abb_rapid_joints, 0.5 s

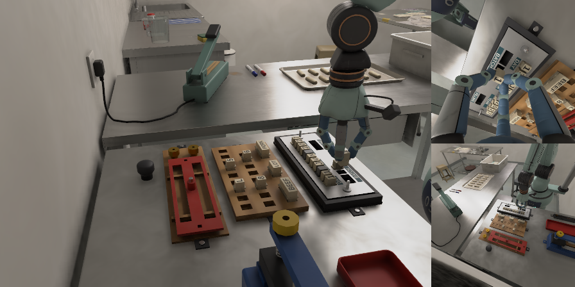R joints 14 7 140 0 30 -20, 269 -76 65, -6 -1 -100, 99 10 -6, 11, tips 0 -24 149, 6 5 144, -6 5 144. Torso joints 289. Base. Camera 560 527 420, -6 -89 -46, -100 8 -3
MoveAbsJ [13.8,6.6,139.6,0.2,30.4,-19.6], vmax, fine, tool0;
g_MoveTo 11.0;
Set_thumb [0.0,-24.1,148.7];
Set_index [6.3,4.8,144.1];
Set_middle [-6.5,5.4,144.4];
Set_torso [288.8];
Set_base [0.0,0.0,0.0];

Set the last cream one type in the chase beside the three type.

MoveAbsJ [13.6,9.6,140.6,-0.8,25.9,-17.9], vmax, fine, tool0;
g_MoveTo 0.0;
Set_thumb [0.0,-12.3,144.3];
Set_index [1.4,-0.8,140.0];
Set_middle [-2.2,1.5,141.6];
